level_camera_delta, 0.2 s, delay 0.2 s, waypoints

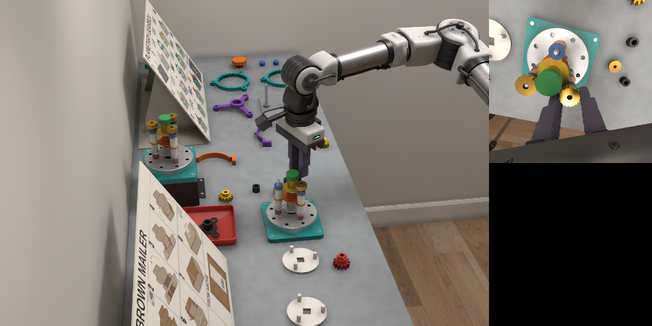R 98 813 1207, -1 100 0, -54 0 84, 24. Base. Camera 1740, -1 55 83, 100 3 0

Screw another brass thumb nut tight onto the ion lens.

R501500500500491500508 B500500500
